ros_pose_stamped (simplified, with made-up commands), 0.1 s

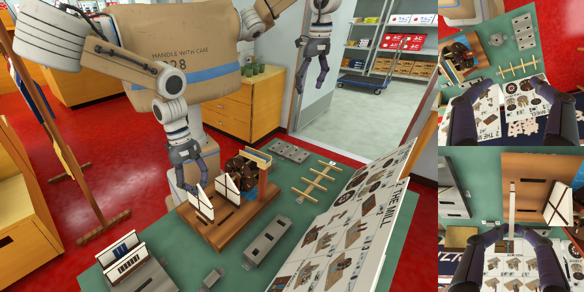R 361 -133 168, 29 8 -95, -26 97 0, 2, tips 0 -9 145, 0 9 146. L 320 309 362, 0 0 -100, 0 100 0, 66, tips 0 42 146, 0 -41 146. Base. Camera 781 -278 597, -74 39 -55, 49 87 -4
right_pose: {position: {x: 0.3611, y: -0.1329, z: 0.1682}, orientation: {x: -0.130, y: 0.979, z: 0.020, w: 0.153}}
right_gripper: {position: 0.0021}
right_thumb: {thumb_x: 0.0000, thumb_y: -0.0093, thumb_z: 0.1452}
right_index: {index_x: 0.0000, index_y: 0.0094, index_z: 0.1456}
left_pose: {position: {x: 0.3204, y: 0.3093, z: 0.3616}, orientation: {x: -0.002, y: -1.000, z: 0.000, w: 0.001}}
left_gripper: {position: 0.0658}
left_thumb: {thumb_x: 0.0000, thumb_y: 0.0417, thumb_z: 0.1459}
left_index: {index_x: 0.0000, index_y: -0.0407, index_z: 0.1464}
base: {forward: 0.0000, left: 0.0000, turn_left: 0.000}

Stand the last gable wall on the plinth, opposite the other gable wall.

right_pose: {position: {x: 0.3612, y: -0.1340, z: 0.1560}, orientation: {x: -0.130, y: 0.979, z: 0.020, w: 0.153}}
right_gripper: {position: 0.0000}
right_thumb: {thumb_x: 0.0000, thumb_y: 0.0054, thumb_z: 0.1383}
right_index: {index_x: 0.0000, index_y: -0.0120, index_z: 0.1343}
left_pose: {position: {x: 0.3206, y: 0.3093, z: 0.3616}, orientation: {x: -0.002, y: -1.000, z: 0.000, w: 0.001}}
left_gripper: {position: 0.0664}
left_thumb: {thumb_x: 0.0000, thumb_y: 0.0416, thumb_z: 0.1459}
left_index: {index_x: 0.0000, index_y: -0.0410, index_z: 0.1464}
